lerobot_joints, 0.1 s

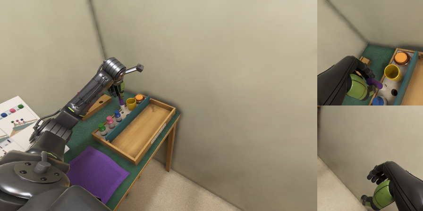R joints 2 54 24 125 64 -93 5, 386 -381 196, -1 -2 -100, 97 24 -1, 42, tips 15 18 124, 21 75 125, 4 75 125, -12 76 122, -28 78 109. L joints 31 53 -10 101 24 -103 60, 485 487 172, 0 0 -100, -56 -83 0, 15, tips 16 -32 124, 21 -61 126, 4 -62 125, -13 -55 121, -28 -58 110. Torso joints 434. Base. Head 30 42. Camera 94 42 609, 64 37 -67, 50 -87 0
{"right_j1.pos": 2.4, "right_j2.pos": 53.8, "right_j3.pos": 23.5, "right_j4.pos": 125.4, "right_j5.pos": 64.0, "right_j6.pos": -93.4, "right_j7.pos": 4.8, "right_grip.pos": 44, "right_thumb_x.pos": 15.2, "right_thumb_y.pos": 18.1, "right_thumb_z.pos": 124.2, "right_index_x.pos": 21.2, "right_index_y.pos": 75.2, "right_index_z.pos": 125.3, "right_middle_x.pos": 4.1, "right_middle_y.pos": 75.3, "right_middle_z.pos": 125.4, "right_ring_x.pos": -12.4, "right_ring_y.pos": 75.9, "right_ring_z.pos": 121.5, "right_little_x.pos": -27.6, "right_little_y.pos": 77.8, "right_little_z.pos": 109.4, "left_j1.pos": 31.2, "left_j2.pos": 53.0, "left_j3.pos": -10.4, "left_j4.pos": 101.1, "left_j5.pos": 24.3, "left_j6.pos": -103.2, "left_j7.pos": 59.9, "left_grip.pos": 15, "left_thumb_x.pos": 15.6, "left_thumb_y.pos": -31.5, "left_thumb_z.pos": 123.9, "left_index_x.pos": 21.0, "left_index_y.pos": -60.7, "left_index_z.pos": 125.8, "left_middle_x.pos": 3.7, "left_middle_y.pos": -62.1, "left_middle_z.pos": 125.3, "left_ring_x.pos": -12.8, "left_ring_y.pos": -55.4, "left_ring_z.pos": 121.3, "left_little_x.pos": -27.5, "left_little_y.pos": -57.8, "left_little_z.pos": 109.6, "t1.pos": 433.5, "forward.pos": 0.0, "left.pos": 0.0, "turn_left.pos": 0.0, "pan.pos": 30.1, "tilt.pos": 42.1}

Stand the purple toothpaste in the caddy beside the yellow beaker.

{"right_j1.pos": 2.4, "right_j2.pos": 53.8, "right_j3.pos": 23.5, "right_j4.pos": 125.5, "right_j5.pos": 64.0, "right_j6.pos": -93.4, "right_j7.pos": 4.8, "right_grip.pos": 44, "right_thumb_x.pos": 15.4, "right_thumb_y.pos": 17.5, "right_thumb_z.pos": 124.2, "right_index_x.pos": 21.2, "right_index_y.pos": 75.2, "right_index_z.pos": 125.2, "right_middle_x.pos": 4.1, "right_middle_y.pos": 75.8, "right_middle_z.pos": 125.4, "right_ring_x.pos": -12.3, "right_ring_y.pos": 75.7, "right_ring_z.pos": 121.5, "right_little_x.pos": -27.7, "right_little_y.pos": 78.4, "right_little_z.pos": 109.4, "left_j1.pos": 32.0, "left_j2.pos": 51.3, "left_j3.pos": -11.8, "left_j4.pos": 103.4, "left_j5.pos": 23.3, "left_j6.pos": -106.0, "left_j7.pos": 61.6, "left_grip.pos": 1, "left_thumb_x.pos": 16.3, "left_thumb_y.pos": -42.6, "left_thumb_z.pos": 120.6, "left_index_x.pos": 20.4, "left_index_y.pos": -53.0, "left_index_z.pos": 123.5, "left_middle_x.pos": 4.0, "left_middle_y.pos": -57.6, "left_middle_z.pos": 123.6, "left_ring_x.pos": -12.8, "left_ring_y.pos": -55.3, "left_ring_z.pos": 121.3, "left_little_x.pos": -27.5, "left_little_y.pos": -57.8, "left_little_z.pos": 109.6, "t1.pos": 433.6, "forward.pos": 0.0, "left.pos": 0.0, "turn_left.pos": 0.0, "pan.pos": 30.0, "tilt.pos": 42.1}
